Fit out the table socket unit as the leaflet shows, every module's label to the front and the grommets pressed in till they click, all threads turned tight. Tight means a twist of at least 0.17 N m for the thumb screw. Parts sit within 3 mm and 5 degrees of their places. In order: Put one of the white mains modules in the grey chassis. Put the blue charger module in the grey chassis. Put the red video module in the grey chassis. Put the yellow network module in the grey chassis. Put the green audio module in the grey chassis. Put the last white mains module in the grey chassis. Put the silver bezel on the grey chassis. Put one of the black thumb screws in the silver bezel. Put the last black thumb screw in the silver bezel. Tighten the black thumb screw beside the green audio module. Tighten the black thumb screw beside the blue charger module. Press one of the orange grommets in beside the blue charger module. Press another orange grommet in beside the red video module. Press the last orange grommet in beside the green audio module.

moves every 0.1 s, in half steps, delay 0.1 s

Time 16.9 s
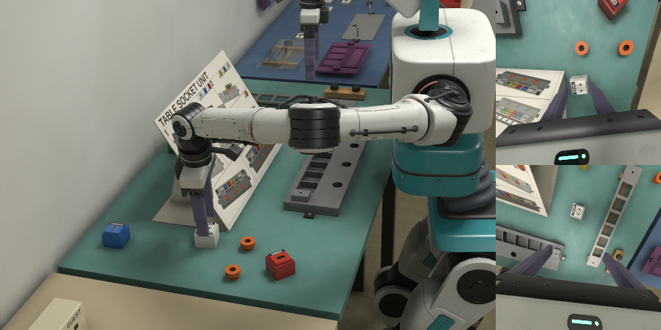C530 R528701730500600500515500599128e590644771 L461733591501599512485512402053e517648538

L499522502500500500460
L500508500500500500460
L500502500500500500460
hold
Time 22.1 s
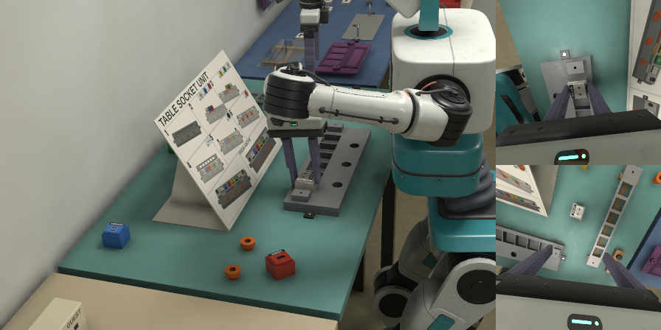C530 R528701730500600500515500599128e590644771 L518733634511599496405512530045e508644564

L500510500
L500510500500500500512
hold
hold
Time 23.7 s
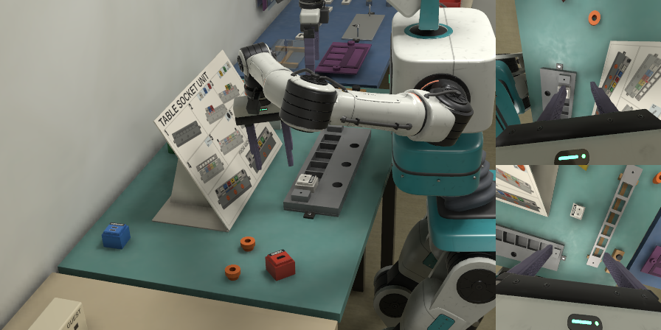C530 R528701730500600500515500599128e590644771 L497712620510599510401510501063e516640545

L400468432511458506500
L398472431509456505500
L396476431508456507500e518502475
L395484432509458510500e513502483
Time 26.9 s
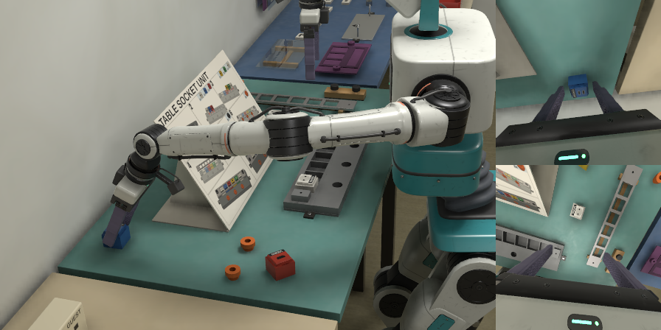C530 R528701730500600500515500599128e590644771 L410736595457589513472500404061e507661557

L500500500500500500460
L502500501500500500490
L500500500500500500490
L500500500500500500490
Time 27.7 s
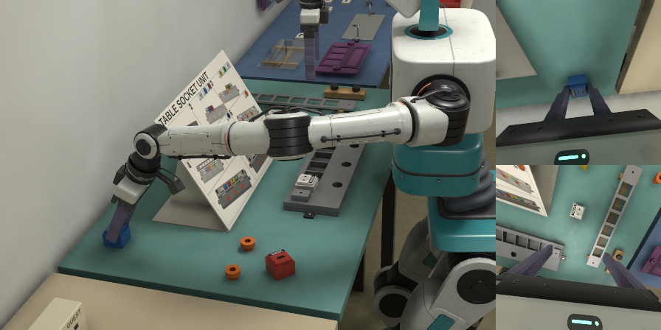C530 R528701730500600500515500599128e590644771 L410736595456589513472500404044e507661557

hold
L500486500
L503468499
L515442495500506500500
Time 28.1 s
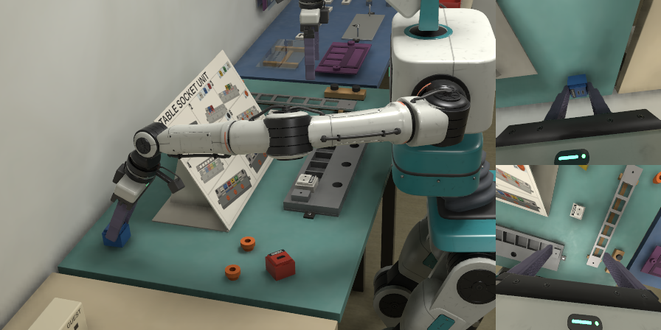C530 R528701730500600500515500599128e590644771 L410734595456589513472500404044e507660556

L532424489500514500500
L560416484500522500500
L584420483501530498500
L598426484501534498500e561460412
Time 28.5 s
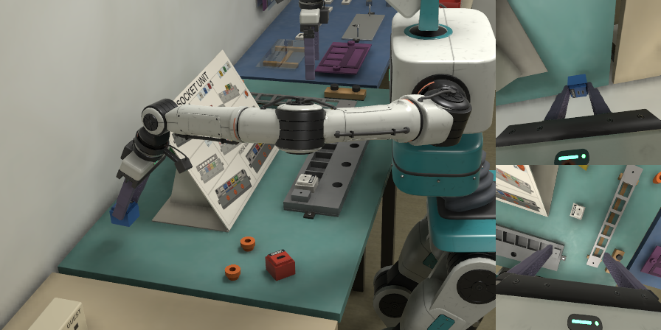C530 R528701730500600500515500599128e590644771 L420717592458589518460499408044e512651546

L607436487501538498500
L614446494501540498500
L618452500500542496500
L620462516500544496500
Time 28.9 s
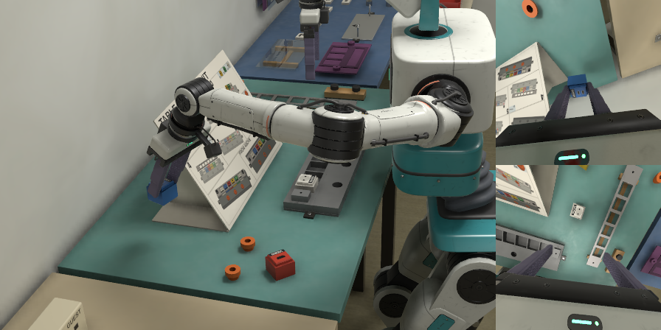C530 R528701730500600500515500599128e590644771 L443704590464589529436500423044e526646527

L621474535501546498500
L615490559501548498500e527500478
L606500575501548498500
L600510585499546497500
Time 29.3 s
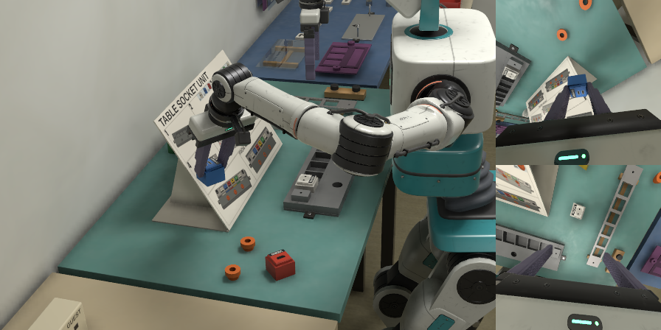C530 R528701730500600500515500599128e590644771 L468699598476589539414500449044e536647518

L597518588501546498500
L594522589501544498500
L593524587501542498500e470492527
L593528587501542498500e466490534
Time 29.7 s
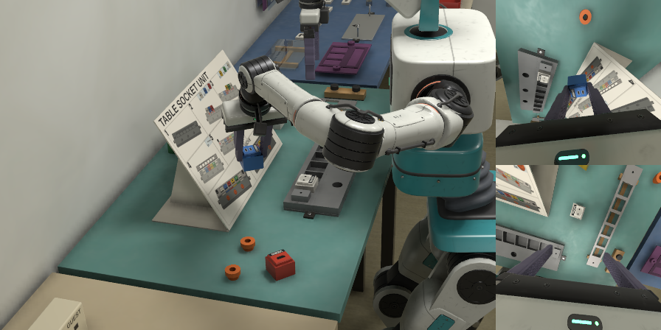C530 R528701730500600500515500599128e590644771 L490703617491589544402500480044e532646521

L592532584503542499500e460494543
L589540581502542501500e455500551
L586544578502540501500e454498560
L574550569501534498500e454506560
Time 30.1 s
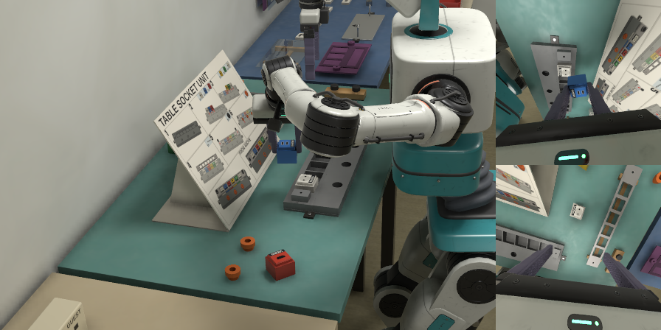C530 R528701730500600500515500599128e590644771 L510711635505589545401500512044e524644530

L560554555501528498500
L540552536502518501500
L523546519502510501500
L511534506
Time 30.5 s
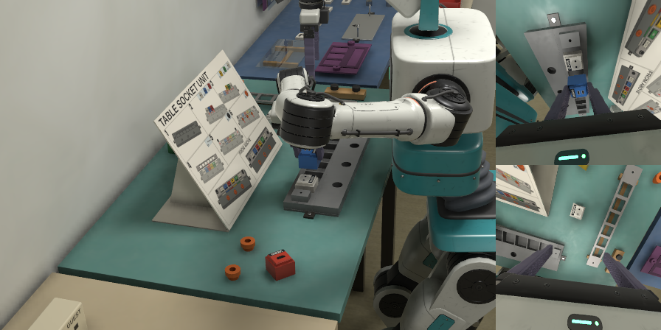C530 R528701730500600500515500599128e590644771 L521722646513589543404500529044e515647542

L502524501
L498516499
L498512499
L500508500
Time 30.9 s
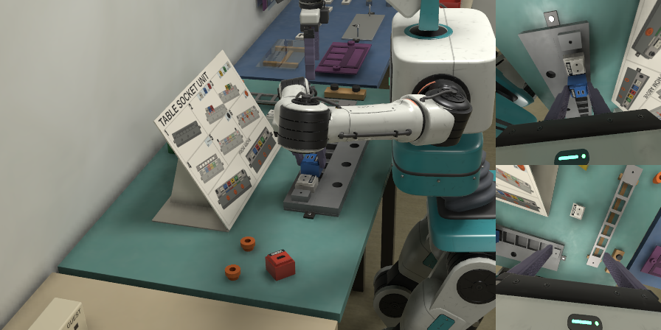C530 R528701730500600500515500599128e590644771 L522727646514589544405500531044e514650544

hold
hold
hold
L500502500
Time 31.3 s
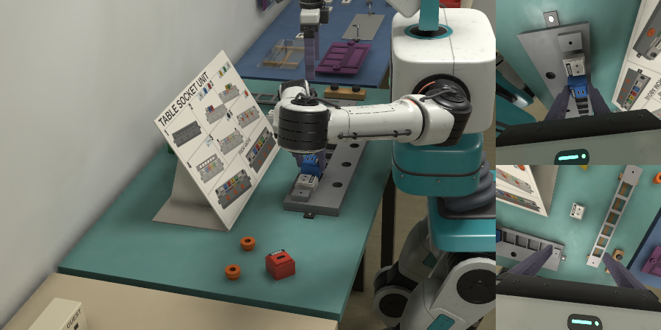C530 R528701730500600500515500599128e590644771 L522728646514589544405500530044e513650544

L498506499
L500508500
L500510500
L500510500500502500500
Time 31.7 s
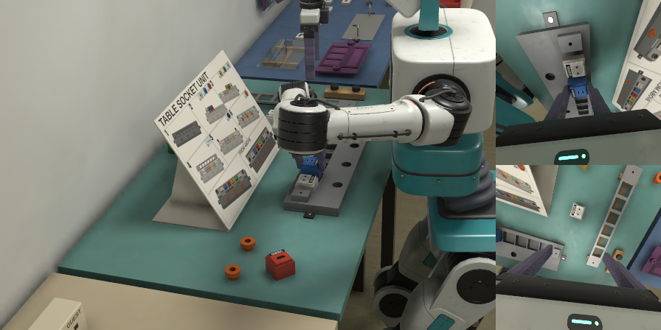C530 R528701730500600500515500599128e590644771 L522729646514589544405500530044e513651544

L500510500
L500510500
L500510500
L500508500
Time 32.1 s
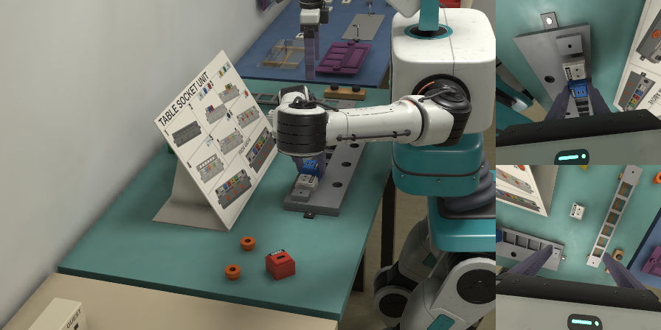C530 R528701730500600500515500599128e590644771 L522732646514589543405500531044e513652544

L500508500
L500510500
L500510500
L500508500500500500513
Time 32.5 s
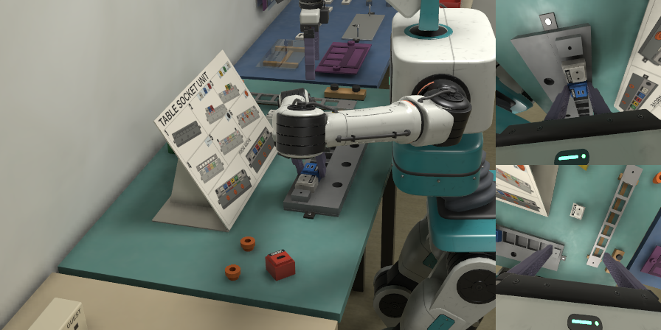C530 R528701730500600500515500599128e590644771 L522734646514589543405500531044e512653545

hold
hold
hold
hold
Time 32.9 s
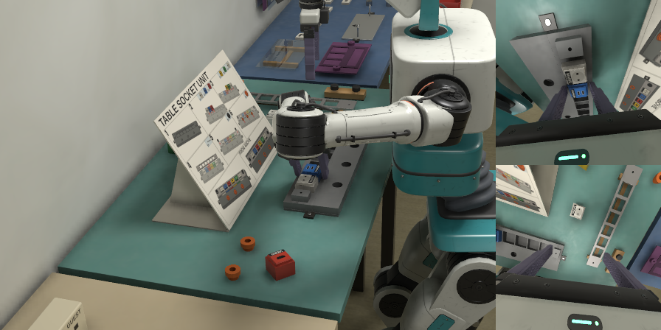C530 R528701730500600500515500599128e590644771 L522734646514589543405500531057e512653545

hold
hold
hold
L500486500e503486499
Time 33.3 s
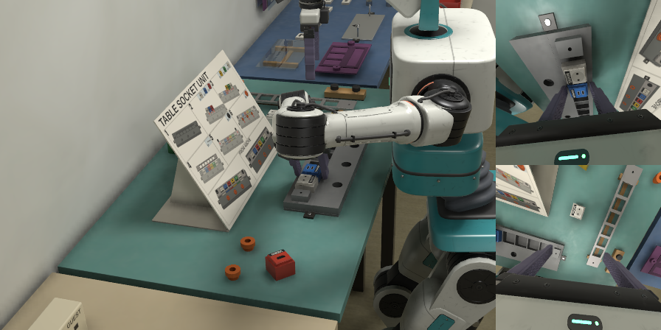C530 R528701730500600500515500599128e590644771 L522734646514589543405500531057e512653545

L499468497500498500500
L495448485497486501500
L488438465494470500503
L478450434489448500500
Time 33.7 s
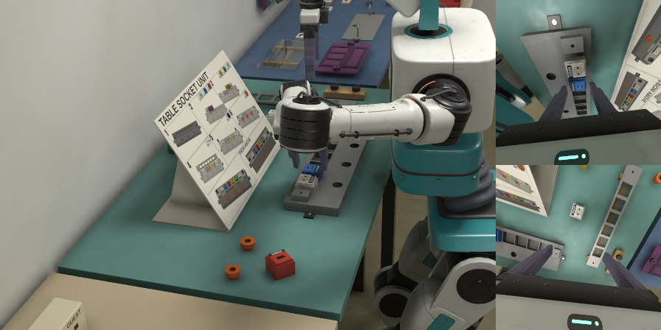C530 R528701730500600500515500599128e590644771 L521726644511590543403500524057e514649543

L470472405485428501505
L468488394484418498500e561468442
L468496392482414495500
L469500390482414491500
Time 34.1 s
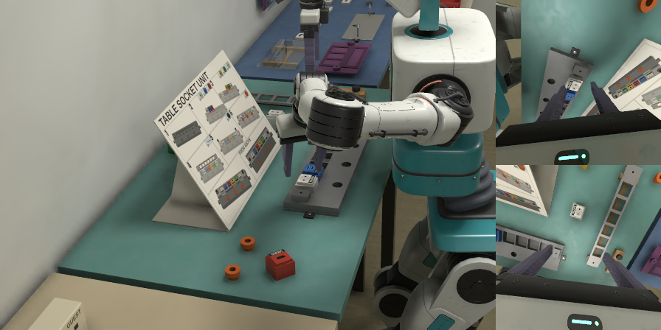C530 R528701730500600500515500599128e590644771 L514720621488594531407501462062e529640527

L470502388485416490504
L472504389485416488500e542504462
L476504388486414486500e538506467
L477502391489414485500e538514467
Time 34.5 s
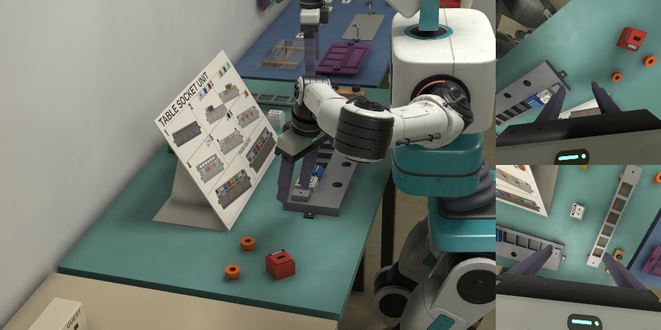C530 R528701730500600500515500599128e590644771 L508720600483597514442501419066e536641519

L477502391491416484504
L479504392494416481500e537538465
L480506396496418481500e534544468
L482510406499426485500e533536476
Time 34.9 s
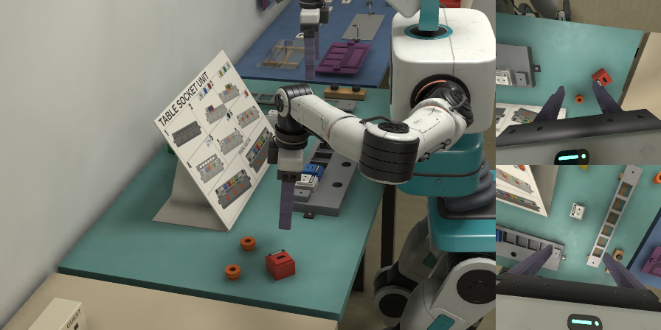C530 R528701730500600500515500599128e590644771 L503721577491600501502502400070e545647511

L485512422501436487500
L489518444501456492500
L493526467500474494503e507522494
L497522486499488497500
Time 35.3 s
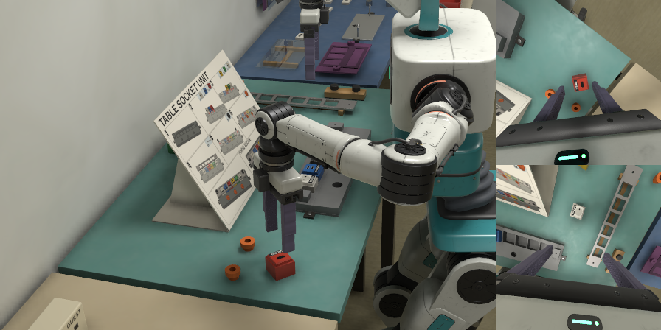C530 R528701730500600500515500599128e590644771 L500725562500600501543501410070e552656506

L500514496498496499500
L500508500
hold
L500502500
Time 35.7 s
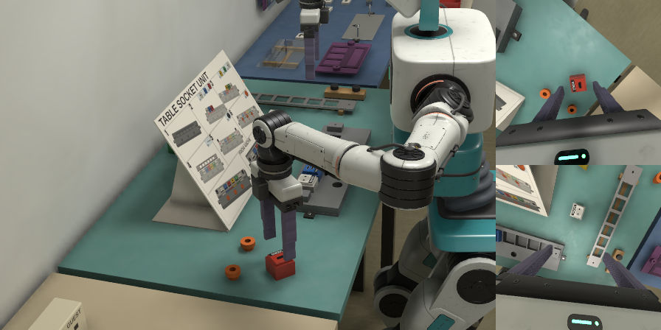C530 R528701730500600500515500599128e590644771 L500727561500600500545500411073e552656506

hold
hold
L500510500
L499522502
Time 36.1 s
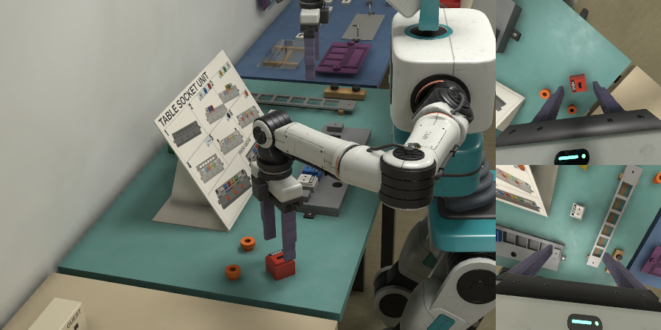C530 R528701730500600500515500599128e590644771 L500727561500600500545500411073e552656506

L499536502
L499542502
L499536502
L499524502500500500460
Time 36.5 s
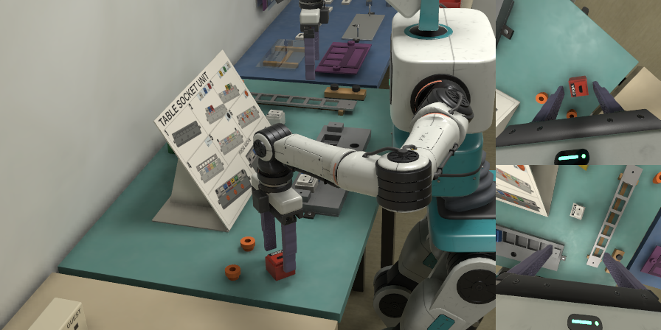C530 R528701730500600500515500599128e590644771 L500736562500600500545500411073e550658507

L500510500500500500460
L500502500500500500460
L500500500500500500460
L500500500500500500460
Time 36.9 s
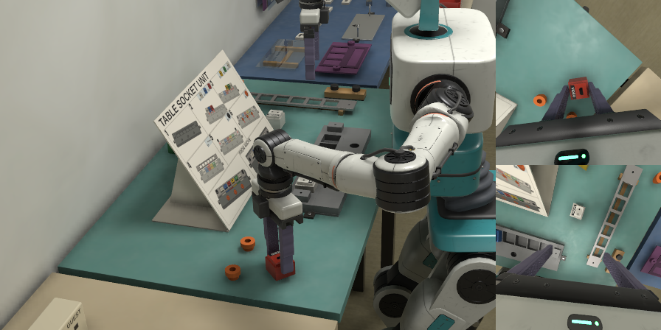C530 R528701730500600500515500599128e590644771 L500737562500600500545500411044e550658507

L500500500500500500490
L500500500500500500490
L500500500500500500490
hold
